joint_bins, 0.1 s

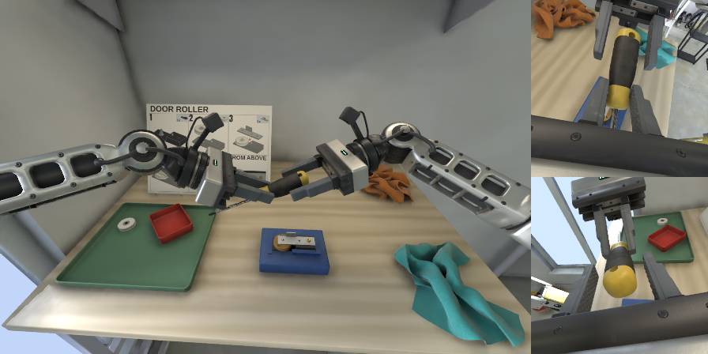R joints 52 55 -46 99 -48 65 116, 445 -119 228, -2 95 -32, 100 2 0, 56. L joints 85 34 -86 101 -59 37 -41, 444 -65 217, 1 -88 -47, -100 -2 0, 26. Torso joints 358. Base. Head -9 34. Camera 127 -14 469, 81 -13 -57, -16 -99 0

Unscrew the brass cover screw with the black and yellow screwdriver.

128 126 127 129 126 126 129 130 128 128 128 128 128 128 128 38 128 128 128 128 128 128
